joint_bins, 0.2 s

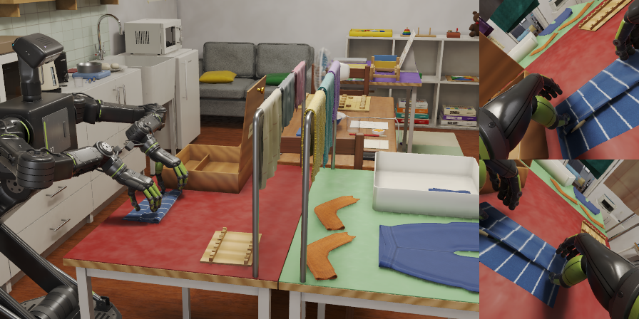R joints 88 45 -99 130 -143 75 -90, 449 -99 817, 13 8 -99, 99 10 14, 44, tips 15 18 124, 21 77 125, 4 77 125, -13 76 121, -28 78 109. L joints 76 39 -85 124 34 -82 82, 471 78 820, 14 -7 -99, -99 8 -15, 46, tips 15 -16 124, 21 -77 125, 4 -77 125, -13 -78 122, -27 -80 109. Torso joints 288. Base. Camera 1137 -1747 1527, -22 93 -30, 97 22 -1

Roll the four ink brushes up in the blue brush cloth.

130 129 129 126 135 122 121 107 128 130 128 128 127 128 128 127 128 128 126 128 128 126 128 129 129 129 126 135 131 122 114 128 128 128 128 128 128 128 129 128 128 129 128 128 128 128 128 128 128 128
